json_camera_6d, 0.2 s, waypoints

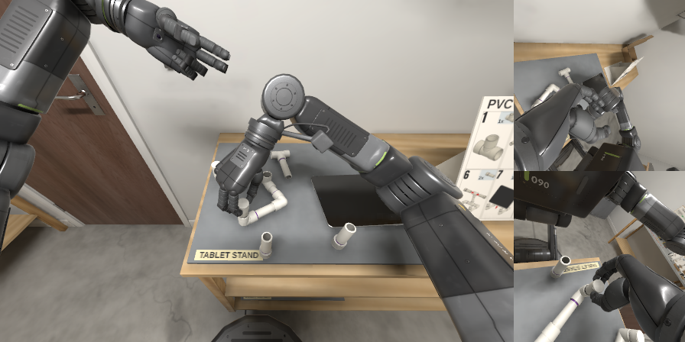R -31 72 372, -5 71 70, -71 47 -53, 19, tips 15 29 124, 24 63 125, 6 63 125, -10 43 56, -22 42 51. L -75 -184 263, 68 60 -41, -55 5 -83, 40, tips 15 -19 124, 24 -74 125, 6 -74 126, -10 -40 66, -21 -39 60. Base. Head 0 35. Camera 411, 0 -71 -71
{"right": {"position": [-0.031, 0.072, 0.372], "rotation": [0.706, 0.520, -0.481, -0.707, 0.471, -0.528], "gripper": 0.019, "thumb": [0.015, 0.029, 0.124], "index": [0.024, 0.063, 0.125], "middle": [0.006, 0.063, 0.125], "ring": [-0.010, 0.043, 0.056], "little": [-0.022, 0.042, 0.051]}, "left": {"position": [-0.075, -0.184, 0.263], "rotation": [0.483, -0.796, -0.366, -0.550, 0.050, -0.834], "gripper": 0.040, "thumb": [0.015, -0.019, 0.124], "index": [0.024, -0.074, 0.125], "middle": [0.006, -0.074, 0.126], "ring": [-0.010, -0.040, 0.066], "little": [-0.021, -0.039, 0.060]}, "base": [0.000, 0.000, 0.000], "head": [0.000, 0.610]}

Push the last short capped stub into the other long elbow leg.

{"right": {"position": [-0.032, 0.080, 0.380], "rotation": [0.706, 0.519, -0.481, -0.706, 0.471, -0.529], "gripper": 0.004, "thumb": [0.018, 0.048, 0.118], "index": [0.022, 0.052, 0.121], "middle": [0.006, 0.055, 0.122], "ring": [-0.010, 0.043, 0.056], "little": [-0.021, 0.041, 0.051]}, "left": {"position": [-0.075, -0.184, 0.262], "rotation": [0.493, -0.789, -0.367, -0.542, 0.052, -0.839], "gripper": 0.041, "thumb": [0.014, -0.019, 0.124], "index": [0.024, -0.075, 0.126], "middle": [0.007, -0.074, 0.126], "ring": [-0.010, -0.040, 0.065], "little": [-0.021, -0.039, 0.060]}, "base": [0.000, 0.000, 0.000], "head": [-0.002, 0.611]}
